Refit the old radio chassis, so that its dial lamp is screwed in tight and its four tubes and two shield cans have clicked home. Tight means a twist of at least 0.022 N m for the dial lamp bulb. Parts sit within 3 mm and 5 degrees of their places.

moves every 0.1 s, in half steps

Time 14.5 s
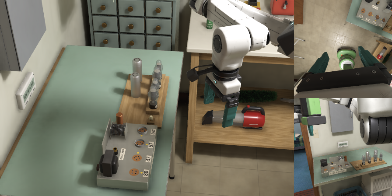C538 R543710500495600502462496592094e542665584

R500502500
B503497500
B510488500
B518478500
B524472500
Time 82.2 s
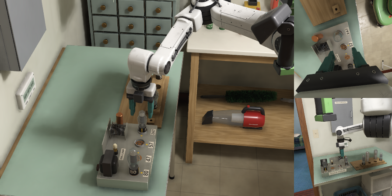C538 R489775581499600500597501476055e549701641

R519510612501476499497e567494555
R519504612500476500500e567488549
R519510612500478500500e564494544
R517506614500478500500e563492540
R517508614500476500500e556494532
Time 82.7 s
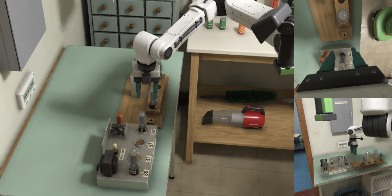C538 R494777610500600500600500497052e567699653

R517506614500476500500e556492529
R517506614500476500500e552490525
R517506614500476500500
R517504614500478500500
R519508612501478499500
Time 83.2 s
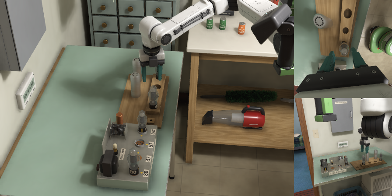C538 R498778637500600499599500516052e580698660

R519506612503476500500e534500512
R517506614501476501500e528496509
R517506614500476500500
R517506614500476500500
R519508612500476500500
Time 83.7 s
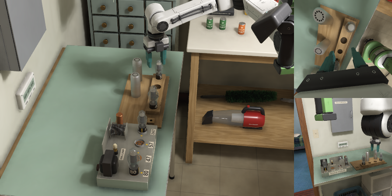C538 R504780669500600499592500539052e587699662

R516510598501480501500
R511522570501482501500e496510498
R506524538501486499500e489510497
R501514516
R500504503
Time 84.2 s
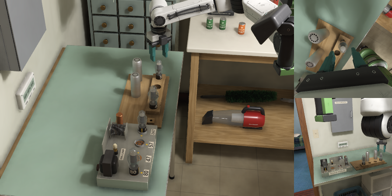C538 R507783685501600500586500551052e586702661

hold
hold
R500522500
R501546499
R500568497
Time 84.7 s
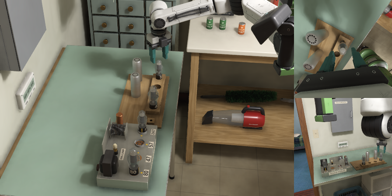C538 R507787685501600500586500551052e585705661

R501574499e490540490
R500566500e487534490
R500548500
R500526500
hold
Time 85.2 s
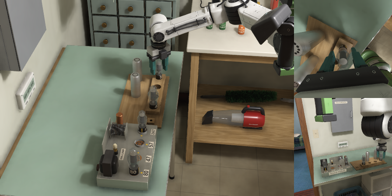C538 R507801685501600500586499551052e583713659

R500502500
R500502497499500501460
R501502499499500501460
R500500500500500500460
hold
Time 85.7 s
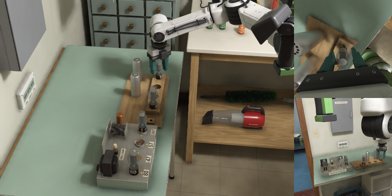C538 R507801685500600500586500551048e583713659

hold
R503502500500500500460
R503502500500500500490
R500502500500500500490
R500502500500500500490
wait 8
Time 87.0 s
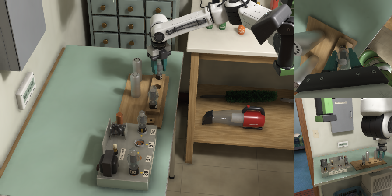C538 R507801685500600500586500551035e583713659

R501476499500506500500
R501446499500512500500
R500416500500518500500e512446513
R497402494500520500500e517436512
R495398477500524500500e515436510
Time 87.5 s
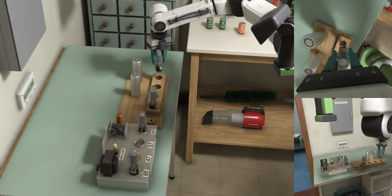C538 R507789685500600500591500542035e586704661

R494406456500528500500e515442507
R487428429500528500500
R486452411499526499500
R482474398499524499500e487472495
R481486394499522499500
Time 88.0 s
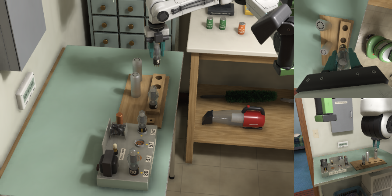C538 R503769666500600500598500518035e587693662

R482490392500522500500
R482490392500522500500
R482492392500522500500e466488488
R481492391500522500500e461486485
R482492392499522501500e455490482
